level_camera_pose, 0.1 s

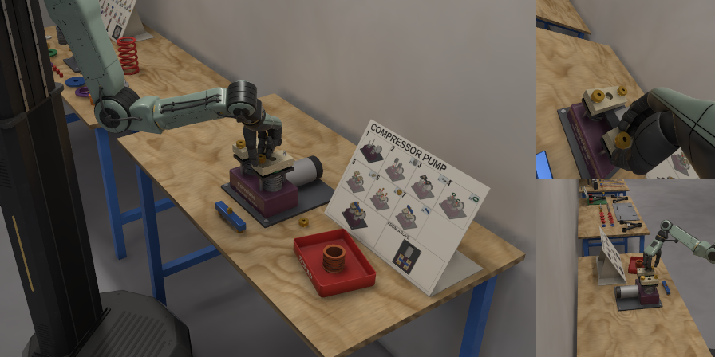R -28 913 1550, 1 100 0, 44 0 90, 34, tips 20 30 149, 31 82 149, 8 82 150, -13 48 79. Base. Camera 1103, 0 54 84, 100 1 0
R493728637501600500544500590034t500500500i500500500m500500500r500500500 B500500500

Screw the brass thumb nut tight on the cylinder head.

R493728637500600500513500599024t500506500i500495501m500493500
